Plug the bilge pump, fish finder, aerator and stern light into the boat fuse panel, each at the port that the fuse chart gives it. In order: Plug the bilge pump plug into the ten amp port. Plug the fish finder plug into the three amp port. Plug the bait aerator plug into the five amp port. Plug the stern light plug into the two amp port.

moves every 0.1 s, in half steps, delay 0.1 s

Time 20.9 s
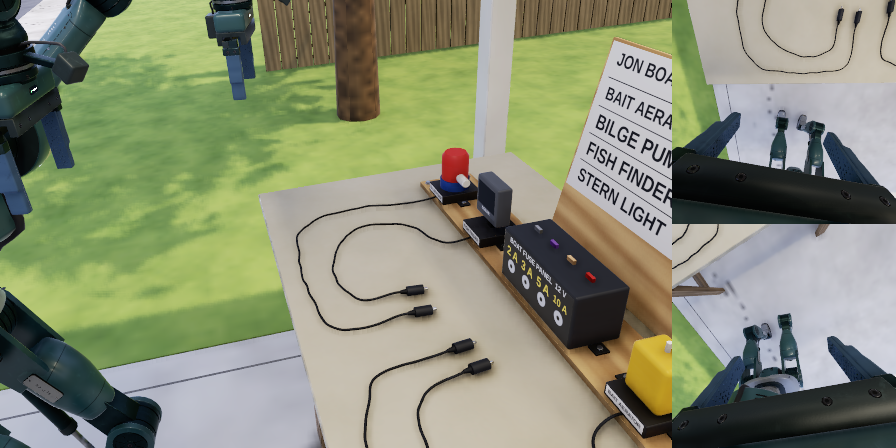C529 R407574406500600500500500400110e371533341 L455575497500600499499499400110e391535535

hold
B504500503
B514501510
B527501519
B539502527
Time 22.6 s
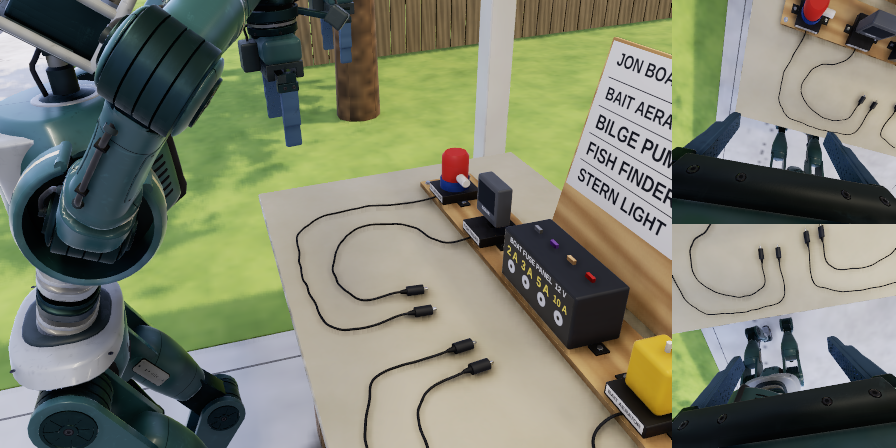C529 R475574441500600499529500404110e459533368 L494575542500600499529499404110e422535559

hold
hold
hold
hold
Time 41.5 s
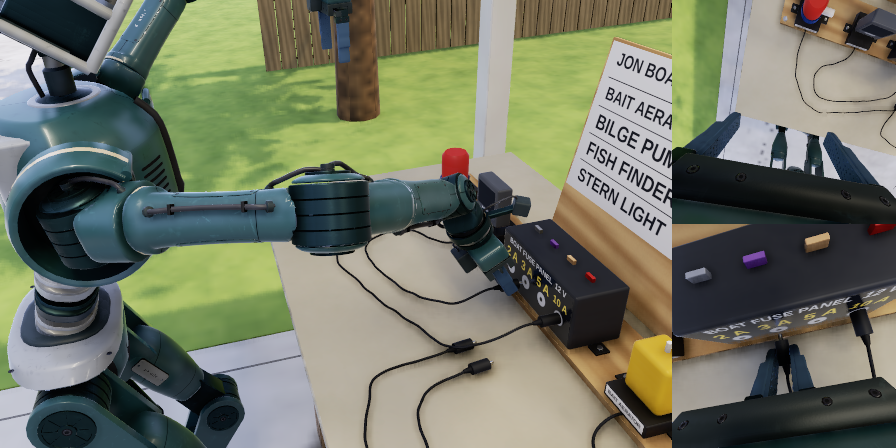C529 R561654451549587511523500403016e492579388 L493575541501600499529499404110e422535559

R514500505
R515500503
R519500504
R521500505
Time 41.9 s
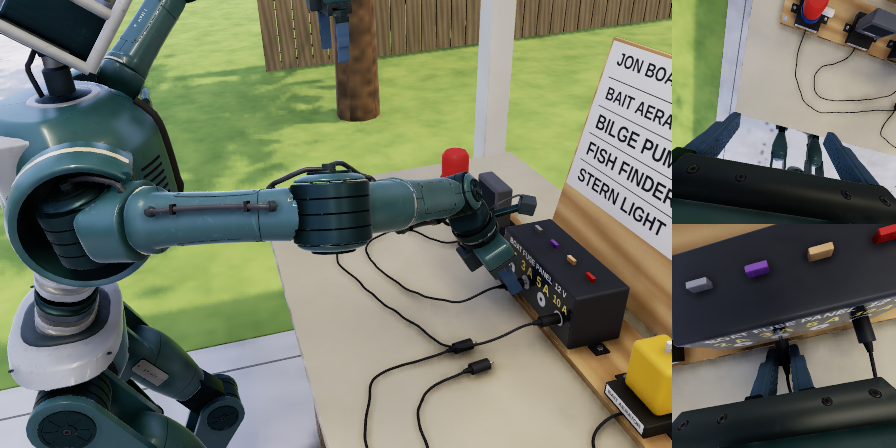C529 R563653451548587511523500403016e492580390 L493575541501600499529499404110e422535559

R524500504
R519500504
hold
hold
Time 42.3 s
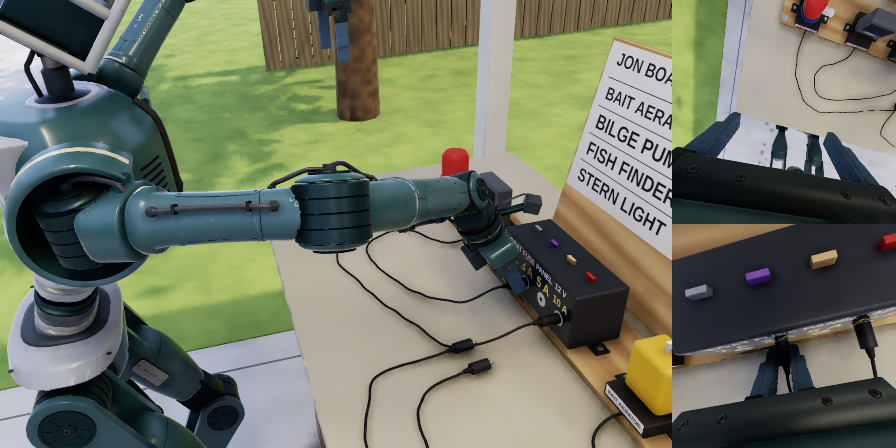C529 R564654452547588511523500403016e492581391 L493575541501600499529499404110e422535559

R506498502
R498498499
R497498500
R497498500
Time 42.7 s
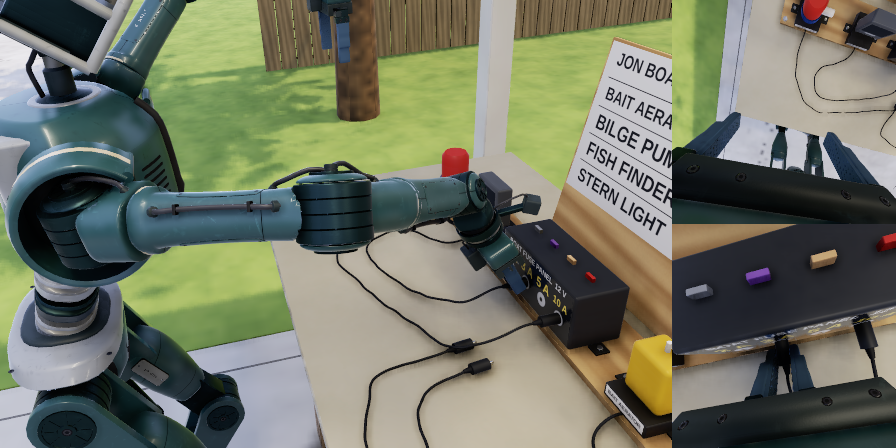C529 R564654452548587511523500403016e492580390 L494575542501600499529499404110e422536559

hold
hold
R497498500500500500522
hold
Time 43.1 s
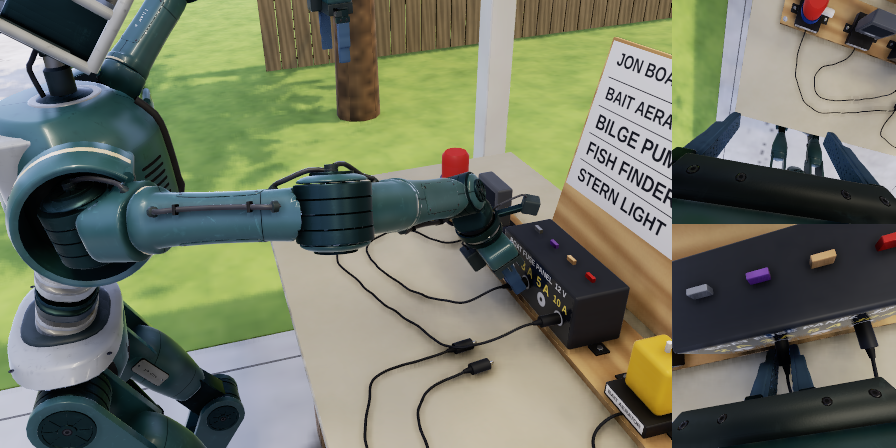C529 R564654452549587511523500403017e492580390 L493575542501600499529499404110e422535559

hold
hold
hold
hold
R496490499
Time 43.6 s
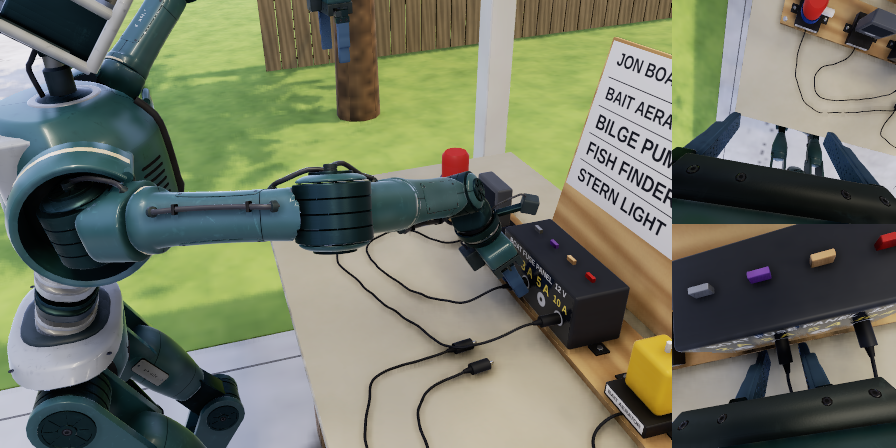C529 R564653452549587511523500403038e492580390 L493575541501600499529499404110e422535559

R488472496
R473458483
R457454463500496500500
R449468440502494501500
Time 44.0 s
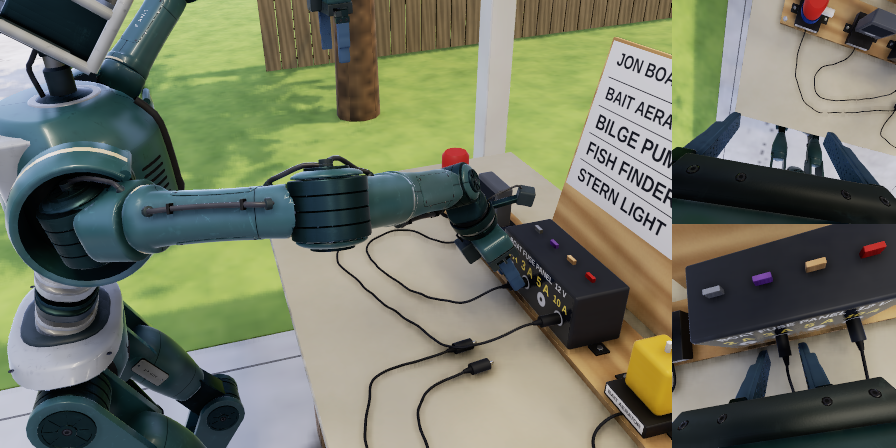C529 R561648450549587511523500403038e491576386 L493575542501600499529499404110e422535559

R448490425502494501500e463484413
R447506415500492500500
R447512415500492500500
R447512415500492503500
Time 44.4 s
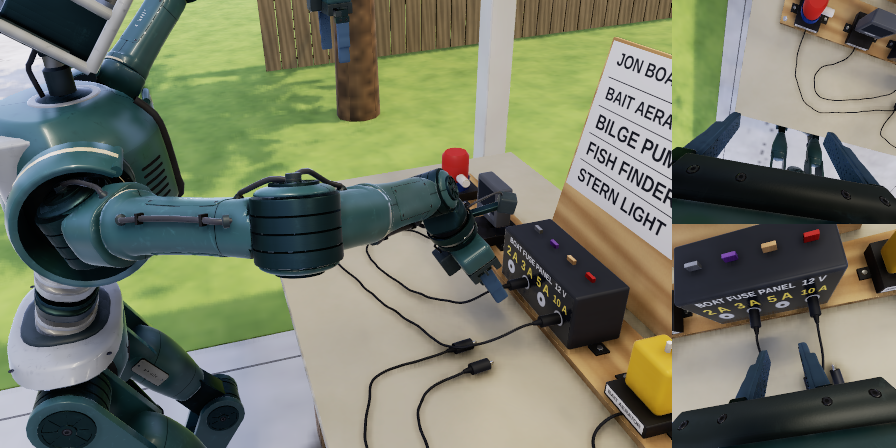C529 R550644434549586514528500404038e483573367 L493575541501600499529499404110e422535559

R450510418500492503500
R458510431500494500500e442530430
R469506449500496500500
R481504467499496502500
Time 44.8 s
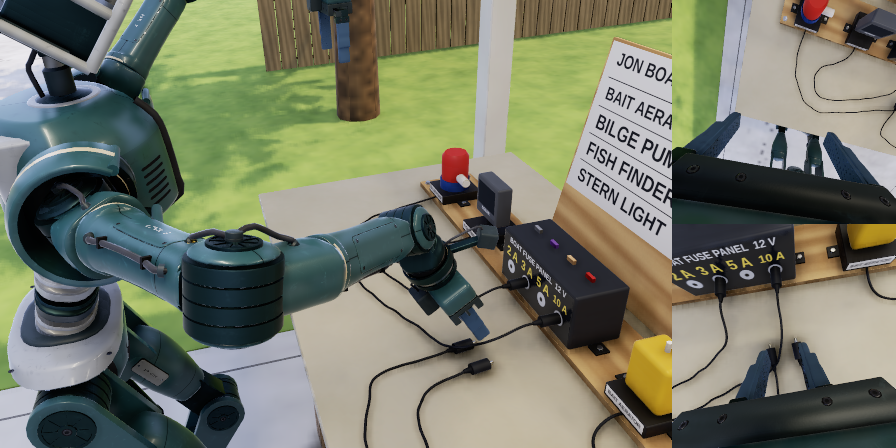C529 R539646417547586517533501406038e470577349 L493575541501600499529499404110e422536559

R494502488
hold
hold
hold
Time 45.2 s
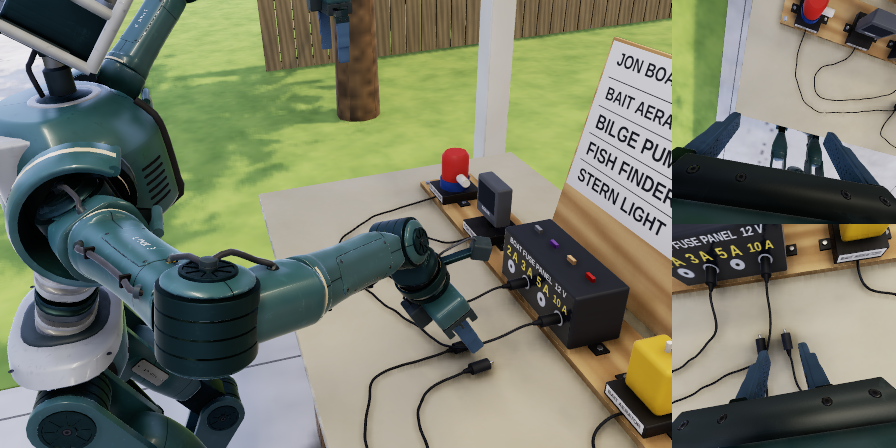C529 R537647413547587518535500406038e466579346 L493575542501600499529499404110e422536559

R503514500500500500492
R507532500
R513550502
R518560503
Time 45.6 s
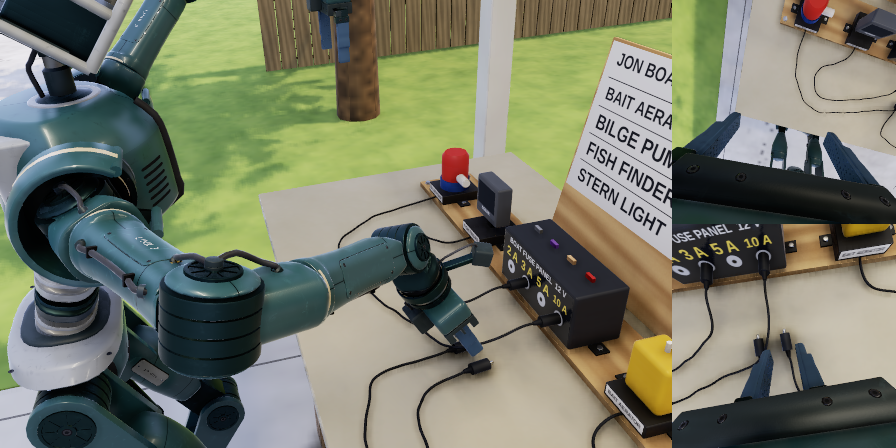C529 R538650413546587518535500406030e467580346 L493575541501600499529499404110e422536559

R517556504498502499500
R514542505
R511528505500500500500
R509518501
